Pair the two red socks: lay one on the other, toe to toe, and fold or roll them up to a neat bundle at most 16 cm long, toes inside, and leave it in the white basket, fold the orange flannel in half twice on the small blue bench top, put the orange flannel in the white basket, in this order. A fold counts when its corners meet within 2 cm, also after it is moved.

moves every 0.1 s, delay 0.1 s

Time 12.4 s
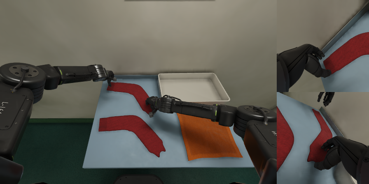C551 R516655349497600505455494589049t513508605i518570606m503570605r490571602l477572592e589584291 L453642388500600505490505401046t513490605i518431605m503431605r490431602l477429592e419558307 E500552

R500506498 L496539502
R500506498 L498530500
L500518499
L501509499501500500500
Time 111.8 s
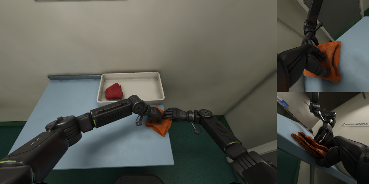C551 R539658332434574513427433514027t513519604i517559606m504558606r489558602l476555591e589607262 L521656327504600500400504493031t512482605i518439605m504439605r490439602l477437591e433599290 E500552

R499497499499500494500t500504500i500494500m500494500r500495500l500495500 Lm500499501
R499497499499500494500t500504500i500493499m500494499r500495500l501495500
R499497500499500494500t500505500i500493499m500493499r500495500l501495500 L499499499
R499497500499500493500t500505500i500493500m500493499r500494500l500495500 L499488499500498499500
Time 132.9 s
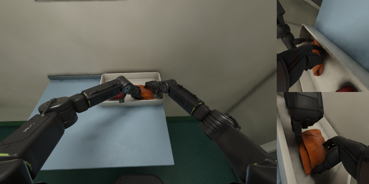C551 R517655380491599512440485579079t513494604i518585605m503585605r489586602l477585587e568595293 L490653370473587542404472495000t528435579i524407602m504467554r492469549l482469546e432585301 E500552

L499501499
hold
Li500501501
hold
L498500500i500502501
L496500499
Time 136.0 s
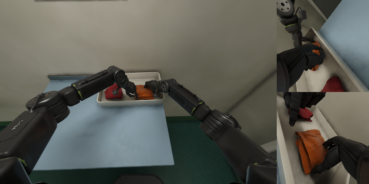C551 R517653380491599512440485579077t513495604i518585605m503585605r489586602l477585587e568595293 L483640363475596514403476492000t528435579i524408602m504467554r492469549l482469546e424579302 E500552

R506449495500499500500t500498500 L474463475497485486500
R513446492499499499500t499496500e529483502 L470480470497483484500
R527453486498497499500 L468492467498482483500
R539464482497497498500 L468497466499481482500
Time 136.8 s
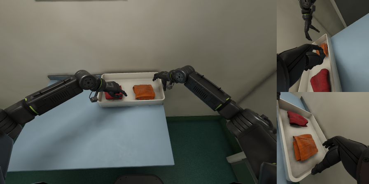C551 R532629374493599510437488577079t512493604i518585605m503585605r489586602l477585587e589587289 L467626347505600507409507459000t528435579i524408602m504467554r492469549l482469546e393578281 E500552

R526494488 L485499483501492492500
R514497493
R506499497499499500500
L500500499
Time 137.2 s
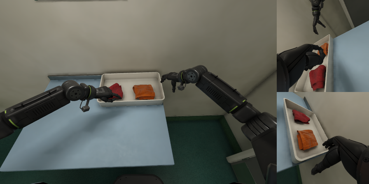C551 R542627370494600507435491575079t512493604i518585605m503585605r489586602l477585587e597585285 L462626341514599509415517449000t528435579i524408602m504467554r492469549l482469546e386577272 E500552

hold
hold
hold
Lt500501502
Lt499513513i498501501m500501510r500502504l500500501
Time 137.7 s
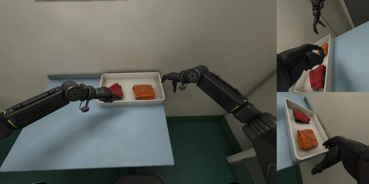C551 R542627369494600506434491575079t512493604i518585605m503585605r489586602l477585587e597585285 L461626340515599509416517449000t528435579i524408602m504467554r492469549l482469546e385577271 E500552

R500499499 Lt494537526i496502502m500491534r500503520l502504509
Lt490560523i494503502m500465547r498478547l500495534
Lt488560510m499446537r498447547l496466543
Lt490542499m499454516r498440528l494440527
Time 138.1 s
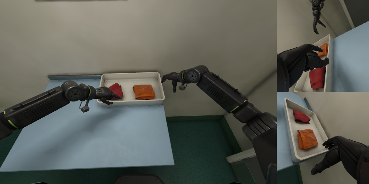C551 R542627369494600506434491575079t512493604i518585605m503585605r489586602l477585587e597585284 L461626340515599509416517449023t523469605i520409604m504458589r491470575l482474560e385577271 E500552

Ll496453507
Lt497508498m500491499r500484498l498478496
Ll499491496
Lm500498500r500499499
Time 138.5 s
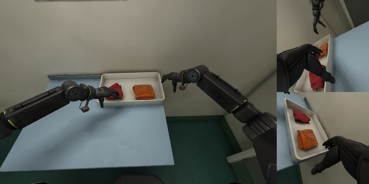C551 R542627369494600506434491575079t512493604i518585605m503585605r489586602l477585587e597585285 L462626340515599509416517449081t513510604i518411604m503412605r489411603l477417588e385577271 E500552

hold
hold
hold
hold
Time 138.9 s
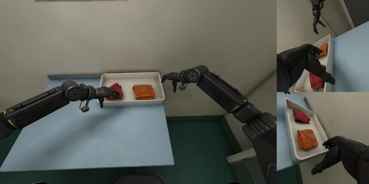C551 R542627369494600506434491575079t512493604i518585605m503585605r489586602l477585587e597585285 L462626340515599509416517449081t513510603i518411604m503410605r489410602l476413586e385577271 E500552

hold
hold
hold
hold
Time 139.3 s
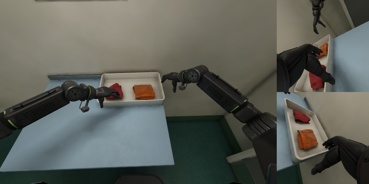C551 R542627369494600506434491575079t512493604i518585605m503585605r489586602l477585587e597585285 L462626340515599509416517449081t513511603i518411604m503410605r489410602l476412586e385577271 E500552

hold
hold
hold
hold
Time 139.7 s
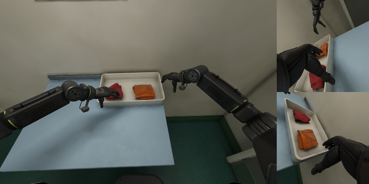C551 R542627369494600506434491575079t512493604i518585605m503585605r489586602l477585587e597585285 L462626340515599509416517449081t513511603i518411604m503410605r489410602l476412586e385577271 E500552

done
